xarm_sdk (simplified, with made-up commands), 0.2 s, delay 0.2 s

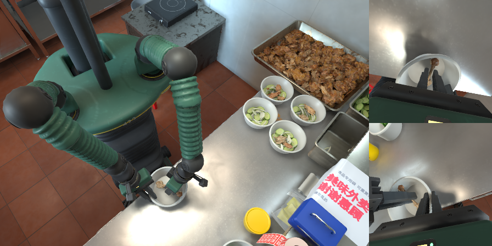R 461 -72 54, 36 20 -91, -3 -97 -22, 9. L 473 5 34, -9 -32 -94, 36 -89 27, 14. Base. Camera 710 -100 1032, -40 29 -87, 57 82 1
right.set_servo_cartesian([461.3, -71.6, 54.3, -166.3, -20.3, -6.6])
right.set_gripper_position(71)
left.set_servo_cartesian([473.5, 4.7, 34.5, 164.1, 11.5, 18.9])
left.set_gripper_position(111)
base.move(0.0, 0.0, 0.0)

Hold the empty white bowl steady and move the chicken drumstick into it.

right.set_servo_cartesian([462.0, -71.6, 54.4, -166.4, -20.3, -6.7])
right.set_gripper_position(56)
left.set_servo_cartesian([472.3, 4.9, 33.6, 164.1, 11.5, 18.3])
left.set_gripper_position(312)
base.move(0.0, 0.2, 0.0)
